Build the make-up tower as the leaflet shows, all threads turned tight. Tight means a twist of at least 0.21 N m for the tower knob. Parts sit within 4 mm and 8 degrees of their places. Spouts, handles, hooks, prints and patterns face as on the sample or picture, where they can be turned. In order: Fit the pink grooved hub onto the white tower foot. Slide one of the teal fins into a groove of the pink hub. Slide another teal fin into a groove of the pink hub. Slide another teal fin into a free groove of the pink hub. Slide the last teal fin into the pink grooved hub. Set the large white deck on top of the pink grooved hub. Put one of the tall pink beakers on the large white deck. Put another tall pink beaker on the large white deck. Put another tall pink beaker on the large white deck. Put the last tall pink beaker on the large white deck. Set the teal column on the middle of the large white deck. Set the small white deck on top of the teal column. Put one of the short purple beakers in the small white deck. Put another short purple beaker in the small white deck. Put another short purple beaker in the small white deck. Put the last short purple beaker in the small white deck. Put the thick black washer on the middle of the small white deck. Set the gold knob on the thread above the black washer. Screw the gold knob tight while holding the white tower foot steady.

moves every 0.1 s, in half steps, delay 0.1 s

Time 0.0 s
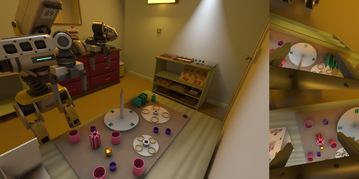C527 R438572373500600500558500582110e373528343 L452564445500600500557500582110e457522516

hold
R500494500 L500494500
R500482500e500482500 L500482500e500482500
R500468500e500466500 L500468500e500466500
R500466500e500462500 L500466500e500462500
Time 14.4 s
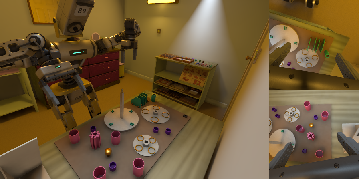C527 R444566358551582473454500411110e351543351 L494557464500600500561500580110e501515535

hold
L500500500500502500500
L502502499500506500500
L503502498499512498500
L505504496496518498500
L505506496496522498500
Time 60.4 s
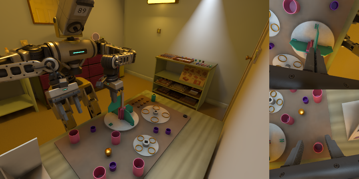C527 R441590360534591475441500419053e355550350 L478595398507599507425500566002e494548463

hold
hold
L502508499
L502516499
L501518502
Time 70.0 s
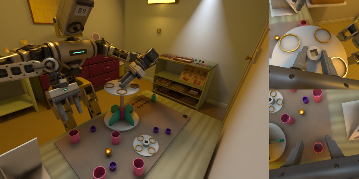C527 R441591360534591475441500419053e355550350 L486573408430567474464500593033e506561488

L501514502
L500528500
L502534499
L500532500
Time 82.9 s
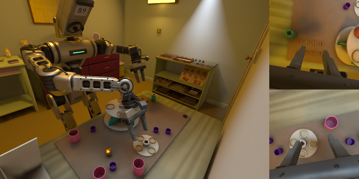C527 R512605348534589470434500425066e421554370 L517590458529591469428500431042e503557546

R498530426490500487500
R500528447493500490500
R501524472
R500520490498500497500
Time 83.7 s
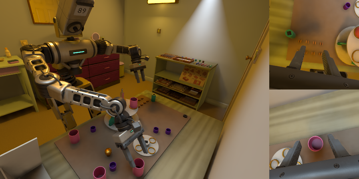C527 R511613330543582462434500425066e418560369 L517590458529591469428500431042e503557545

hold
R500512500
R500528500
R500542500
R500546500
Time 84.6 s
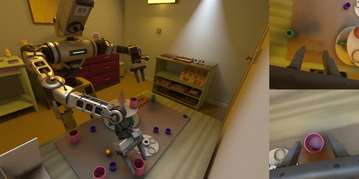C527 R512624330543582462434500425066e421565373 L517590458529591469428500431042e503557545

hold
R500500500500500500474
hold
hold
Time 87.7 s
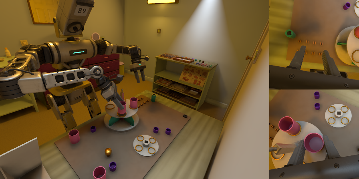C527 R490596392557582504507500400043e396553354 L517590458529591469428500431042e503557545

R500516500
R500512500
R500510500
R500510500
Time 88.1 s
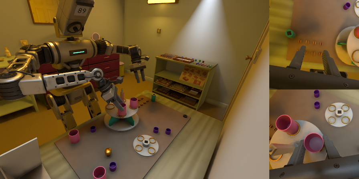C527 R490599392557582504507500400043e396555354 L517590458529591469428500431042e503557545

hold
hold
hold
R500502500500500500510
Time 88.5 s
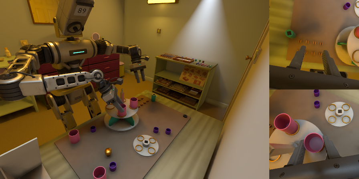C527 R490601392557582504507500400043e396555354 L517590458529591469428500431042e503557545

R500500500500500500508
hold
hold
R496492498
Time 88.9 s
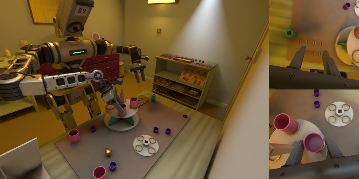C527 R490601392557582504507500400051e396555354 L517590458529591469428500431042e503557545

R489478499
R479460496500504500500
R470442488500506503500
R463438468501512504500
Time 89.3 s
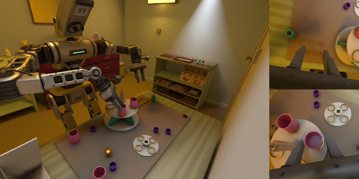C527 R488596391557582503506500400051e394553353 L517590458529591469428500431042e503557545

R459446443500520507500
R463472420500526510500
R477502404500530510500
R487528399503532510500
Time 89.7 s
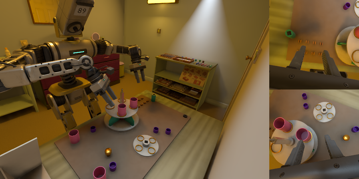C527 R480585380553585496492500400051e386547351 L517590458529591469428500431042e503557545

R492540398503530510500
R493544399503530510514
R494544401502532509500
R496544402502532509500
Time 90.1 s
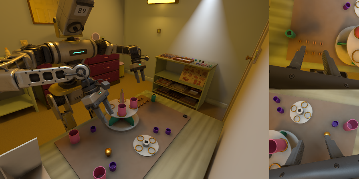C527 R477593358544589486469501405063e383549350 L517590458529591469428500431042e503557545

R496544402503530510500e515504503
R496544402505530509500
R496542407505528506500
R496544420503526508500
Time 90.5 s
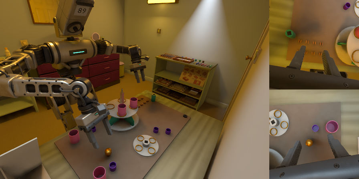C527 R476602336534592480448500415065e386551351 L517590458529591469428500431042e503557545

R498544436502520506500
R499538456502514503500
R498530474501508502500
R500518490500504500500
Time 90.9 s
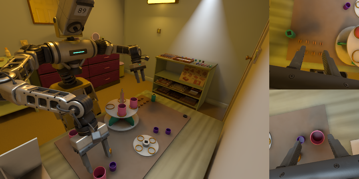C527 R476612322526594478435500424065e392554353 L517590458529591469428500431042e503557545

R500508497
hold
hold
R500512500
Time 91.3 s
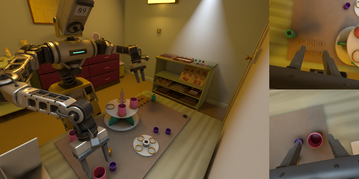C527 R476614321526594478434500425065e393556353 L517590458529591469428500431042e503557545

R500528500
R500542500
R500544500
R500536500
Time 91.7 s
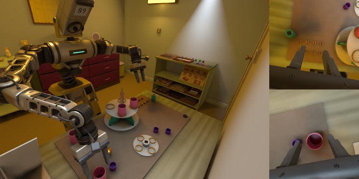C527 R476619320526594478434500425065e393558354 L517590458529591469428500431042e503557545

R500524500
R500512500
hold
hold
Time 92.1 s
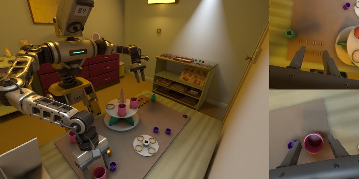C527 R475625320526594478434500425065e394561355 L517590458529591469428500431042e503557545

R501500502500500500474
hold
hold
hold
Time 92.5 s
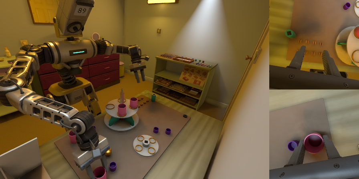C527 R476625321526594478434500425043e394561355 L517590458529591469428500431042e503557545

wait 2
R500482500
R499462506
R498440517
R494426532e480462487
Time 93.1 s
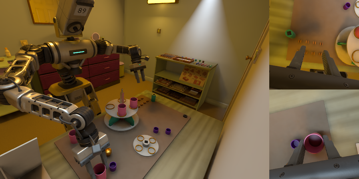C527 R475620322526594478434500425043e393559354 L517590458529591469428500431042e503557545

R491426557e475460487
R487438581
R485456595
R484468603
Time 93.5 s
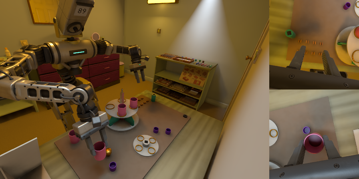C527 R474606333526594477434500425043e388552351 L517590458529591469428500431042e503557545

R483478606
R483482609
R483484609
R483484609
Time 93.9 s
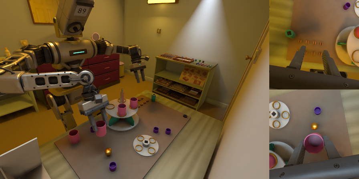C527 R470600359526594477434500425043e386550351 L517590458529591469428500431042e503557545

R484482611
R486482609e537486509
R485482608
R485484608
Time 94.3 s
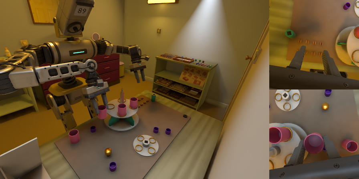C527 R466596382526594477434500425043e392548352 L517590458529591469428500431042e503557545

R487484608
R490482609
R499482610
R512482607
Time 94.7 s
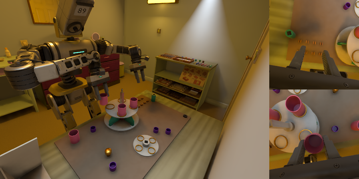C527 R463592406526594477434500425043e406546358 L517590458529591469428500431042e503557545

R536482599e584468567
R557482584e575458571
R581484549e555468561
R591490513
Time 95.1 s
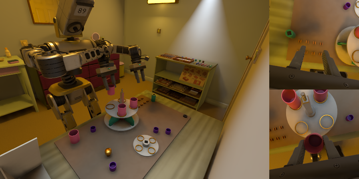C527 R473588426525594477434500425043e424540372 L517590458529591469428500431042e503557545

R575518493
R549544488
R525548490
R508536494
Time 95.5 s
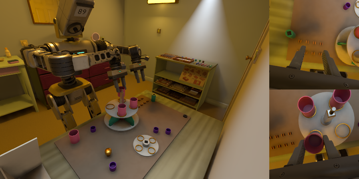C527 R487594425525594477434500425043e430541379 L517590458529591469428500431042e503557545

R500518497
hold
hold
R500508500
R500516500
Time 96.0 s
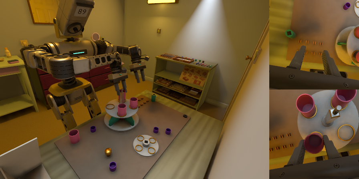C527 R487597425526594477434500425043e430544379 L517590458529591469428500431042e503557545

R500516500
R500512500
R500510500
R500510500
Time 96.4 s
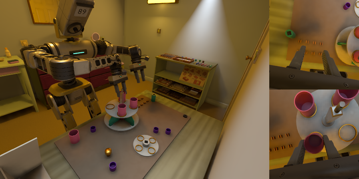C527 R487600425526594478434500425043e430546379 L517590458529591469428500431042e503557545

hold
hold
hold
hold
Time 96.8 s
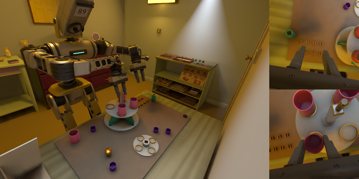C527 R487601425526594477434500425043e430546379 L517590458529591469428500431042e503557545

R500500500500500500510
R500500500500500500509
hold
hold
R500498500
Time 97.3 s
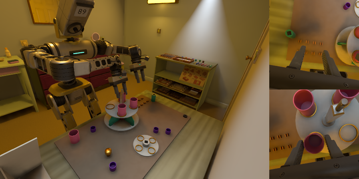C527 R487601425526594477434500425052e430546379 L517590458529591469428500431042e503557545

R500484500
R496468501
R482452506501500502500
R465448510504500505500
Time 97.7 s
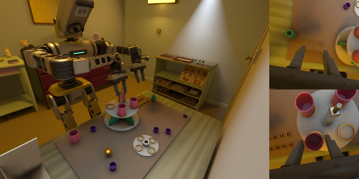C527 R486597425526594478434500425052e430544379 L517590458529591469428500431042e503557545

R436474512506500508500
R415504507507500510500
R418522475507500510500
R431526440507500510500
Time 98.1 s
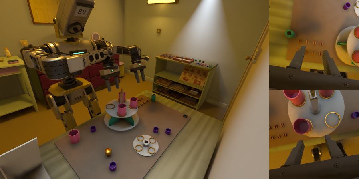C527 R472592426521596482434500425052e426542375 L517590458529591469428500431042e503557545

R441526420507500510500
R445524416507500510500
R448526416507500510500e408508442
R450526415507500510514e404510450
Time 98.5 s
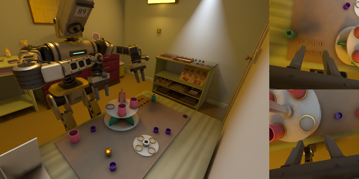C527 R459598409514598487434500425052e410547360 L517590458529591469428500431042e503557545

R450524415507500510500e403514459
R448524413506500508500e402510467
R448524413506500508500
R451522414507500510500
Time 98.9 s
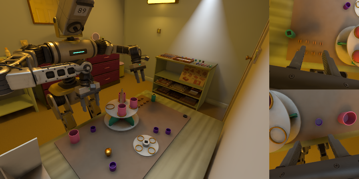C527 R448603390508599493434500425066e388549351 L517590458529591469428500431042e503557546

R453526415507502510500
R453528420506502508500 L500500500
R460530432505500506500
R469532446504500505500
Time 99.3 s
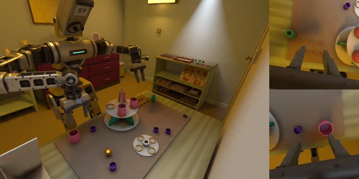C527 R437609373502600498434500425066e370551349 L517590458529591469428500431042e503557546

R482528466502500503500
R489522483
R496512495
R499504498498500501500
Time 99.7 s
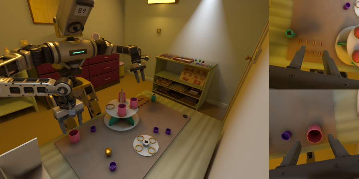C527 R434615366500600500434500425066e364552349 L517590458529591469428500431042e503557546

hold
hold
R502512499
R502528499
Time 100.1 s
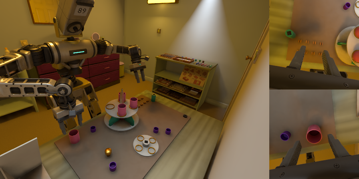C527 R434615366500600500434500425066e364552349 L517590458529591469428500431042e503557545

R500540500
R500544500
R498538501
R501524502e502500499
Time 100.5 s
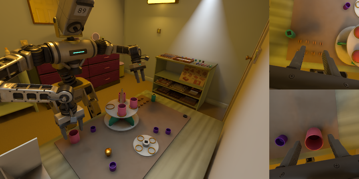C527 R434624366499600500434500425066e365555350 L517590458529591469428500431042e503557545

R500512500
hold
R500500500
R500500500500500500474
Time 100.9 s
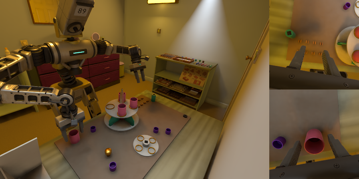C527 R434626366500600500434500425066e365556350 L517590458529591469428500431042e503557545

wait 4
R500500500500500500496
hold
hold
R504484505
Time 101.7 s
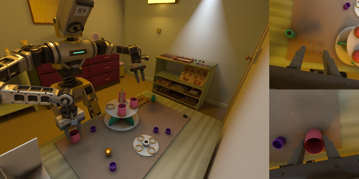C527 R434626366500600500434500425043e365556350 L517590458529591469428500431042e503557545

R511468511
R525452526
R536444540
R549440553
